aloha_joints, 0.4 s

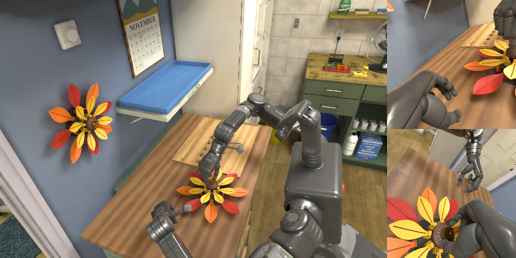R joints 118 28 -91 110 96 -55 15, 447 42 100, -1 0 -100, 34 94 0, 16, tips 15 25 124, 15 69 125, 6 43 73, -10 40 65, -22 39 58. L joints 66 63 -39 100 102 -65 -6, 533 249 63, -8 -37 -93, -78 60 -17, 26, tips 15 -26 124, 24 -68 126, 6 -67 125, -10 -40 66, -21 -39 60. Torso joints 145. Base. Camera 145 751 920, 38 -73 -57, -90 -42 -6
[1.155, 1.097, -0.683, 1.744, 1.786, -1.142, -0.109, 0.27, 0.015, -0.026, 0.124, 0.024, -0.068, 0.126, 0.006, -0.067, 0.125, -0.010, -0.040, 0.066, -0.021, -0.039, 0.060, 2.054, 0.489, -1.594, 1.920, 1.669, -0.956, 0.260, 0.17, 0.015, 0.025, 0.124, 0.015, 0.069, 0.125, 0.006, 0.043, 0.073, -0.010, 0.040, 0.065, -0.022, 0.039, 0.058, 0.145, 0.000, 0.000, 0.000]

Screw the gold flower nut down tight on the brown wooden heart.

[1.155, 1.098, -0.682, 1.745, 1.787, -1.142, -0.109, 0.28, 0.015, -0.026, 0.124, 0.024, -0.068, 0.126, 0.006, -0.068, 0.125, -0.010, -0.040, 0.067, -0.021, -0.039, 0.060, 1.803, 0.346, -1.313, 1.578, 2.034, -1.368, -0.786, 0.17, 0.015, 0.024, 0.124, 0.015, 0.068, 0.125, 0.006, 0.043, 0.074, -0.010, 0.040, 0.066, -0.021, 0.039, 0.059, 0.145, 0.000, 0.000, 0.000]
